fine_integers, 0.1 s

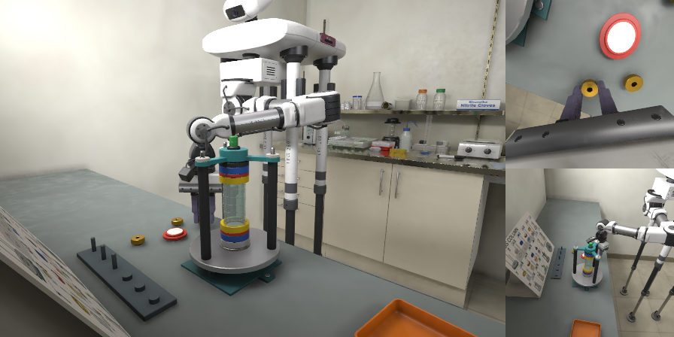R 603 195 25, 1 0 -100, 60 -80 0, 27. Base. Camera 1077 737 302, -76 -61 -20, -63 78 0
60264,19470,2490,29807,9912,100,2731,0,0,0

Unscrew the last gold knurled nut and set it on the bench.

60282,19452,2106,29784,9969,112,1862,-3,0,0
